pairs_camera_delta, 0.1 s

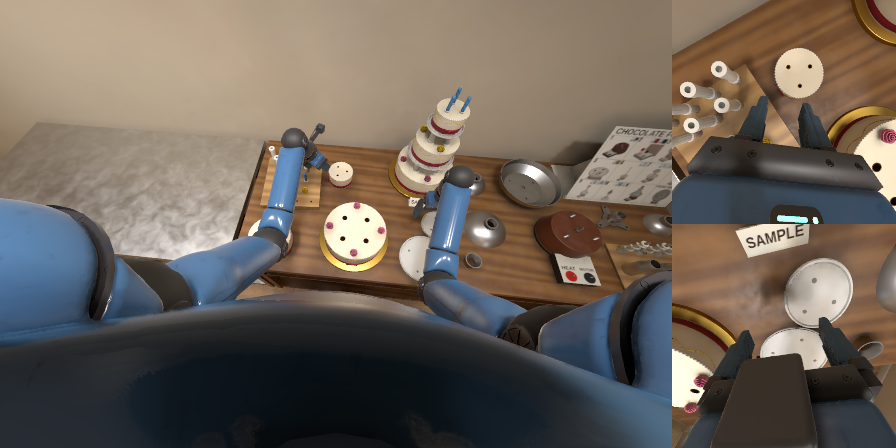R 350 -34 838, 0 43 90, 99 10 -5, 94. L -54 -237 878, 31 4 95, 71 66 -25, 44. Base. Camera 854, 0 -43 -90

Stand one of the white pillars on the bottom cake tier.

R: position x=+0 y=+0 z=+0 | L: position x=-35 y=-38 z=+17 rotation rx=+2.5 ry=-2.3 rz=-9.5 | base forward=+0 left=+0 turn_left=+0.0
